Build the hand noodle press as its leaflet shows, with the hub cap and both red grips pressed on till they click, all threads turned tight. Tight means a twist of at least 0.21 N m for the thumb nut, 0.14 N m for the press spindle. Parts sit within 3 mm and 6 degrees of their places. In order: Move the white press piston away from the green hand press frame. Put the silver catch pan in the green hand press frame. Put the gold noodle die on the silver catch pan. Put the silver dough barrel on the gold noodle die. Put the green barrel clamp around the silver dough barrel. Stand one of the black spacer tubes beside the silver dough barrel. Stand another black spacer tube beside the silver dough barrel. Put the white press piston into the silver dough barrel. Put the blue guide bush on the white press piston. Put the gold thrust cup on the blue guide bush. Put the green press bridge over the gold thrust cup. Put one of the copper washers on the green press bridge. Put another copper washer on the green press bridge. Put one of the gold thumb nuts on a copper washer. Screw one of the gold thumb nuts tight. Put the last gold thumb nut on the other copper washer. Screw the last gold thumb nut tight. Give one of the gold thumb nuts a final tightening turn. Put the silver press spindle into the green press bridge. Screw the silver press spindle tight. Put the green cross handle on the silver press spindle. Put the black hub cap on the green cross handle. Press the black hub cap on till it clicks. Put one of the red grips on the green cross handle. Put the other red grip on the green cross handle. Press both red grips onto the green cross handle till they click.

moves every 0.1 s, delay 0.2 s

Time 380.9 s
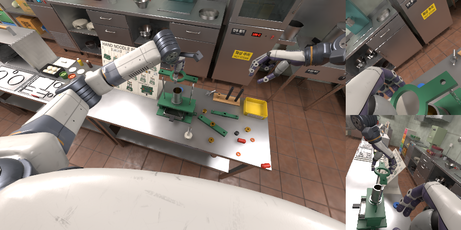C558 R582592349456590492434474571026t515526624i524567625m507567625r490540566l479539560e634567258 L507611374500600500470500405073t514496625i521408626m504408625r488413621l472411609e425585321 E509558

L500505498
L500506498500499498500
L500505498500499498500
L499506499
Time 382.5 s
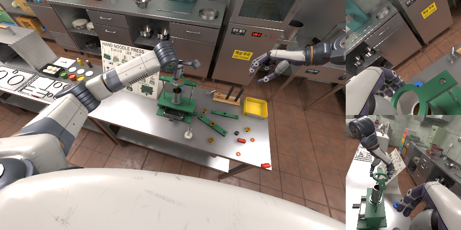C558 R582592349456590492434474571026t515526624i524567625m507567625r490540566l479539560e634567258 L507620373502600500471501404073t515496625i521408626m504408625r488413621l472411609e423589319 E509558

L500505500
hold
hold
hold
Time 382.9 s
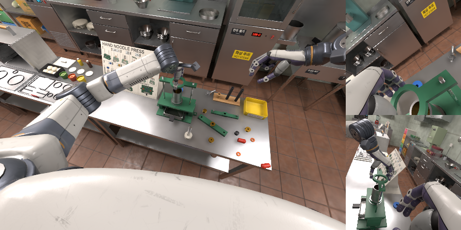C558 R582592349456590492434474571026t515526624i524567625m507567625r490540566l479539560e634567258 L507622374502600500471501404073t515496625i521408626m504408625r488413621l472411609e423590318 E509558

L500499499501499501500
L501498499501499503500
L501497499502500504500
hold
L500500499501500502500
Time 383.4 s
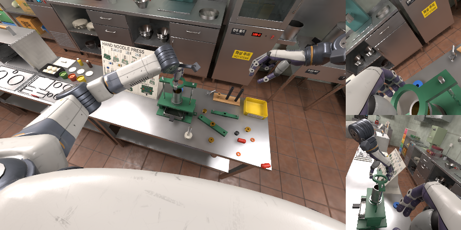C558 R582592349456590492434474571026t515526624i524567625m507567625r490540566l479539560e634567258 L507622373500600501472501404073t515496625i521408626m504408625r488413621l472411609e424590319 E509558

L500502500
L500503500
hold
hold
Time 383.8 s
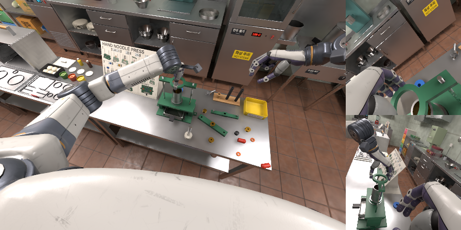C558 R582592349456590492434474571026t515526624i524567625m507567625r490540566l479539560e634567258 L507622373498600502472501404073t515496625i521408626m504408625r488413621l472411609e424590319 E509558

hold
L500505500
L500512500
L500522500
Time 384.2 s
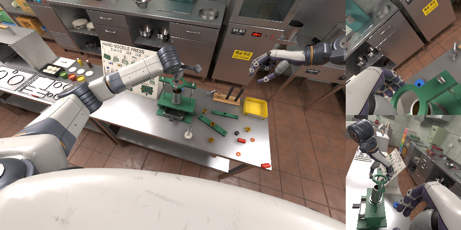C558 R582592349456590492434474571026t515526624i524567625m507567625r490540566l479539560e634567258 L507623373498600502472501404073t515496625i521408626m504408625r488413621l472411609e424590319 E509558

L500527500
L500526499
L500521500
L500515500
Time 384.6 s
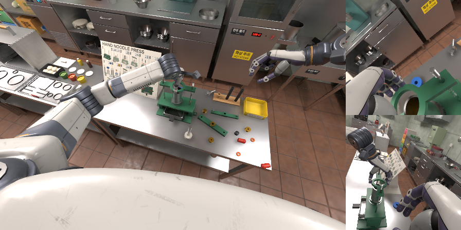C558 R582592349456590492434474571026t515526624i524567625m507567625r490540566l479539560e634567258 L507632373497600502472501404073t515496625i521408626m504408625r488413621l472411609e424594317 E509558

L500513499e500502498
L500515500
L500521500
L500529500
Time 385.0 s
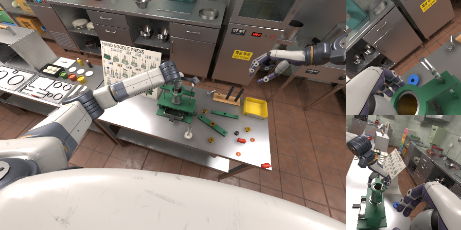C558 R582592349456590492434474571026t515526624i524567625m507567625r490540566l479539560e634567258 L507638373498600502472501404073t515496625i521408626m504408625r488413621l472411609e424596316 E509558

L500531500
L500530500
L500524499
L500516499
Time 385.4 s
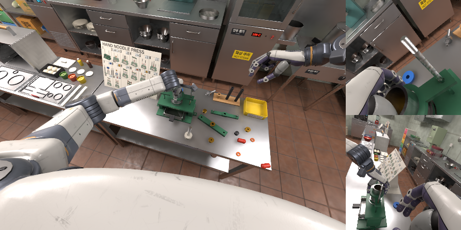C558 R582592349456590492434474571026t515526624i524567625m507567625r490540566l479539560e634567258 L507649373497600502472501404073t515496625i521408626m504408625r488413621l472411609e425600313 E509558

L500510500
L500504500
hold
hold
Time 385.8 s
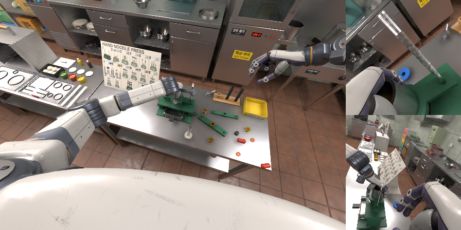C558 R582592349456590492434474571026t515526624i524567625m507567625r490540566l479539560e634567258 L507654373498600502472501404073t515496625i521408626m504408625r488413621l472411609e426602312 E509558

L500500500t501489500i499507500m500504500
Lt500496500i500502500m500501500
Lt500501500i500499500m500499500r500499500l500499500
Lt500503500i500497500m500497500r500496500l500497499
Lt500505500i500495500m500495500r500494500l500495498
Lt500508500i500493500m500494500r500489500l500491496
Lt500506500i500493500r500491500
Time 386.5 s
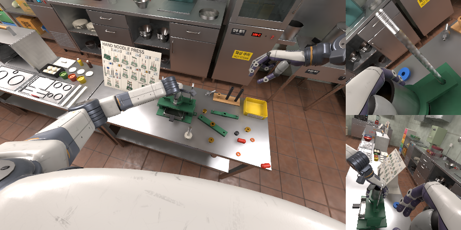C558 R582592349456590492434474571026t515526624i524567625m507567625r490540566l479539560e634567258 L507654373498600502472501404078t515499624i521405625m504406625r488411621l472409609e426602312 E509558

Lt500503500
L499499500i499498500l499495498
R501503503500502499500 L499493499i499500500
R502508508500504498500i500501500m500501500 L499485499i499501500
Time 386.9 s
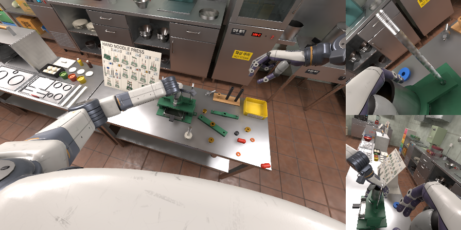C558 R582592349456590492434474571026t515526624i524567625m507567625r490540566l479539560e634567258 L507654373498600502472501404092t515506624i522397625m504401625r488401621l473405607e426602312 E509558

R503516516499508495500 L500469499e495487508
R505524523498512493500t500499500 L500456500i500502500e494481511
R506530529498516491500 L497445501500501499500i500503500
R508534533498518490500t500498500i500501500m500501500 L492441501499503499500
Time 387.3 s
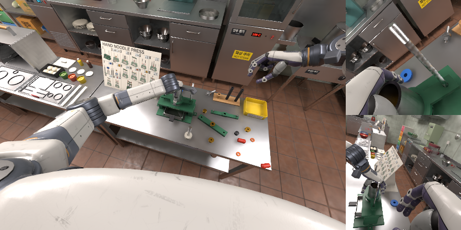C558 R583596353460591494438477575027t515526624i524568625m507568625r490540566l479539560e633568260 L507646373498600502472502404092t515506624i520398625m504401625r488401621l472401605e425598314 E509558

R508535534498518490500 L485439500499505498500
R507535535498518490500i500502500m500502500 L479439500499506497500
R507536535498519489500t500499500 L475441500499507496500e472473503
R507535535498519489500t500499500 L475443500499507495500e472473501
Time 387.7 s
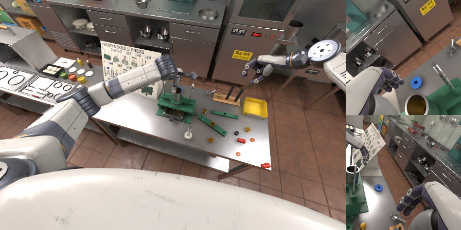C558 R586607363469595499452486587029t515524624i524569625m507569625r490540566l479539560e631569265 L504627373499600502469502405090t515506624i520401625m504401625r488401621l472401605e421592317 E509558

R508535535498519489500 L473443501499508495500
R508536536498518489500t500499500i500501500m500501500 L470445501499509495500
R508536536498518489500t500499500 L462450501499511494500
R507536536498518489500t500498500i500501500m500501500e470504534 L455457501499513492500
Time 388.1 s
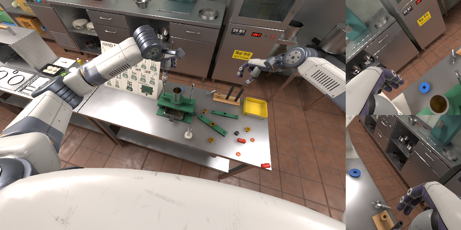C558 R590622378483599501476495597032t515523624i524570625m507570625r490540566l479539560e623571276 L494602373506600501459503409090t515506624i520401625m504401625r488401621l472401605e408580317 E509558

R506534533499517490500 L448468501498515491500
R505532528499515491500t500499500 L446478501498516490500
R504527518499510494500 L450489501498514491500
R503521509 L456496501499512492500
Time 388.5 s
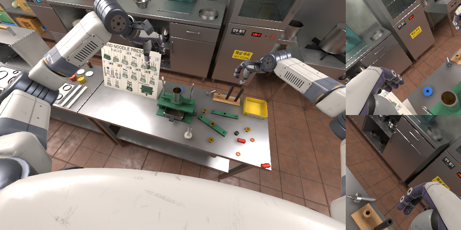C558 R594635391496600501497499600034t515522624i524571625m507571625r490540566l479539560e612573288 L477587374515599498444507417090t515506624i520401625m504401625r488401621l472401605e393575309 E509558

R502513502500502499500 L455502500499514492500
L448504500499516491500
L440508501498518490500
L437511502498518489500
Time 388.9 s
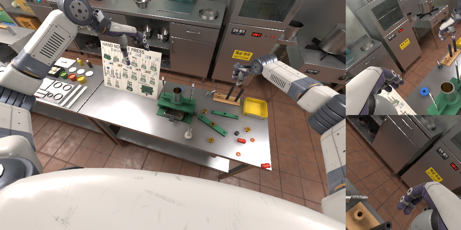C558 R594643394499600500504500600035t515522624i524571625m507571625r490540566l479539560e608576291 L460585374526596492431513429090t515506624i520401625m504401625r488401621l472401605e384575300 E509558

L440515502498518489500
L447515502499516491500
L461513501499512493500
L475509500499508496500
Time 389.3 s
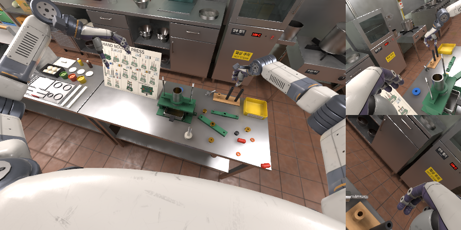C558 R595642395500600500504500600035t515522624i524571625m507571625r490540566l479539560e608576291 L437589374536592483419522445090t515506624i520401625m504401625r488401621l472401605e382577297 E509558

L489505500
L496502500500502500500
hold
hold
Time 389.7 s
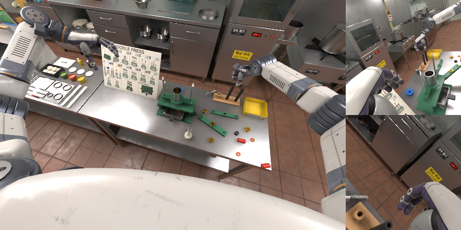C558 R595642394500600500504500600035t515522624i524571625m507571625r490540566l479539560e608576291 L428592374540589479416526453090t515506624i520401625m504401625r488401621l472401605e383577298 E509558

hold
R500505500
R500511500
R500520500
R501527500
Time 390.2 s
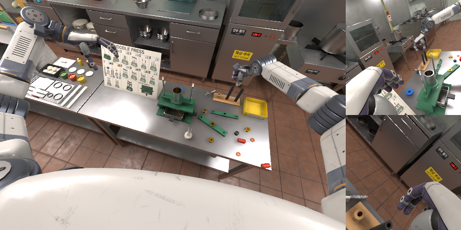C558 R595643395500600500504500600035t515522624i524571625m507571625r490540566l479539560e608576291 L428593374539590479415526454090t515506624i520401625m504401625r488401621l472401605e383577298 E509558

R500530500
R500528500
R500522500
R500516500
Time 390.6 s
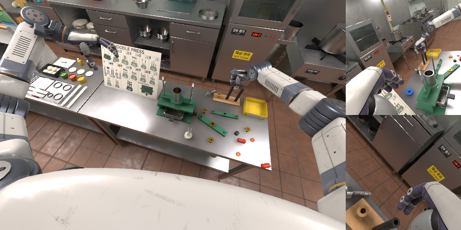C558 R595653395500600500504500600035t515522624i524571625m507571625r490540566l479539560e603582292 L428593374539590479415526454090t515506624i520401625m504401625r488401621l472401605e383577298 E509558

R500509500
hold
hold
hold
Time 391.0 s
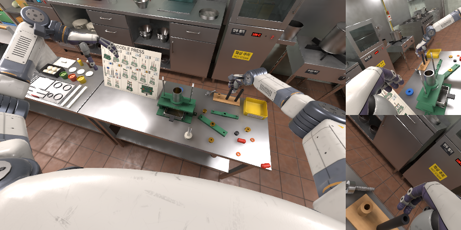C558 R595659395500600500504500600035t515522624i524571625m507571625r490540566l479539560e601584293 L428593374539590479415526454090t515506624i520401625m504401625r488401621l472401605e383577298 E509558

Rt500505500i500496500m500495500
hold
Rt500505500i500496500m500495500
Rt500504500i500496500m500495500
Rt500504500i500496500m500495500
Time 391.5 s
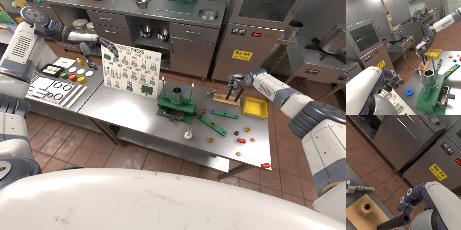C558 R595659395500600500504500600027t515526624i524568625m507567625r490540566l479539560e601584293 L428593374539590479415526454090t515506624i520401625m504401625r488401621l472401605e383577298 E509558

Rt500504500i500496500m500495500
Rt500504500i500496500m500495500
Rt500504500i500496500m500495500
Rt500504500i500496500m500494500
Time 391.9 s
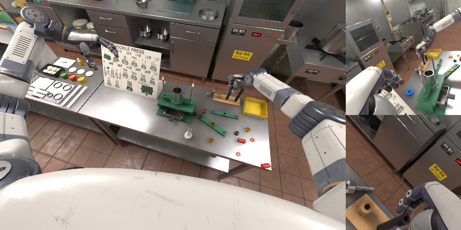C558 R595659395500600500504500600017t515531624i524563625m507561625r490540566l479539560e601584293 L428593374539590479415526454090t515506624i520401625m504401625r488401621l472401605e383577298 E509558

Rt500499500i500495500m500499500
Ri500495500
Rt500503499i499500500m500497499
Rt500509498i499500499m499495498l500501499
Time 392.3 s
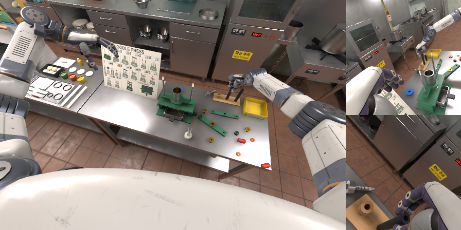C558 R595658395500600500504500600012t515531625i524559626m507558626r490540566l479539560e601584293 L428593374539590479415526454090t515506624i520401625m504401625r488401621l472401605e383577298 E509558

Rt501510498i499499499r500500497l501500497
Rt500508498l501500497
Ri500497499r500500497l501500497
R500496500r500500497l500500498
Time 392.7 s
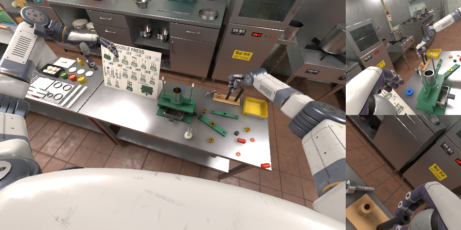C558 R595659395500600500504500600010t516533624i524559625m506557626r490540564l479539558e601584293 L428593374539590479415526454090t515506624i520401625m504401625r488401621l472401605e383577298 E509558

R500490500l500501498
R496478500e512486498
R489466499500499500500t499507498m500495498r500501498l500501498
R476460497500496499500i499497499
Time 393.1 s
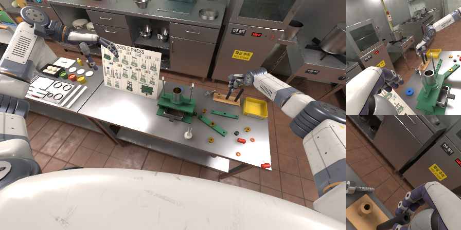C558 R595656394500600500504500600010t516533624i524559625m506557626r490540561l479540555e603582292 L428593374539590479415526454090t515506624i520401625m504401625r488401621l472401605e383578298 E509558

R461462494500494500500t499508498l500501498
R450466493500493500500r500501498
R445468492500492500500t500509498m500494498l500501498
R445468493500492500500e496485508
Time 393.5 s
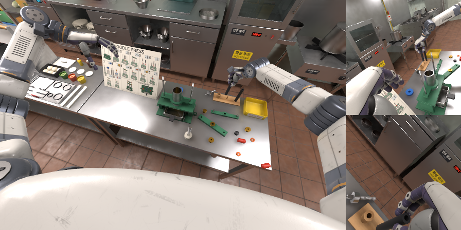C558 R584642393500600500499500600009t515533624i524558625m506557626r490540559l479541553e607575292 L428592374539590479415526454090t515506624i520401625m504401625r488401621l472401605e383577298 E509558

R445469492499492500500i499496499r499501499e493484510
R445468493499492500500e489486512
R445469492499492500500e487488512
R445469492500492500500t499509497m500494497r500501499e485488513
